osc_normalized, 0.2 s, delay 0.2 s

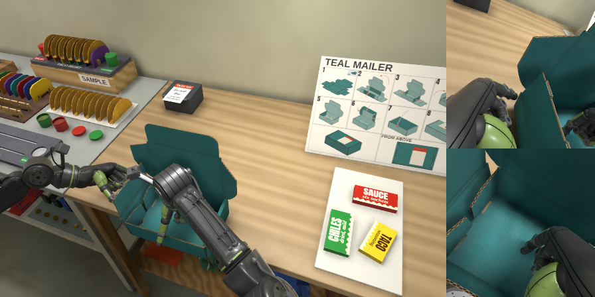R 441 5 877, -43 18 -89, 90 5 -42, 65, tips 15 -12 123, 15 93 126, 6 44 74, -10 41 66, -22 39 59. L 483 145 926, -7 -85 -52, -97 -6 24, 71, tips 18 12 123, 15 -105 124, 6 -44 75, -10 -40 66, -22 -40 59. Base. Camera 96 -328 1580, 65 31 -69, 36 -93 -7

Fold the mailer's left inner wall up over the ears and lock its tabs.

[0.000, 0.000, 0.000, 0.000, 0.000, 0.000, -0.45, 0.000, 0.000, 0.000, 0.000, -0.018, 0.009, 0.000, 0.000, 0.000, 0.000, 0.000, 0.000, 0.000, 0.000, 0.000, 0.010, -0.052, 0.002, 0.016, 0.152, 0.091, -0.51, -0.007, -0.002, -0.002, 0.000, 0.000, 0.000, 0.000, 0.000, 0.000, 0.000, 0.000, 0.000, 0.000, 0.000, 0.000, 0.000, 0.000, 0.000]
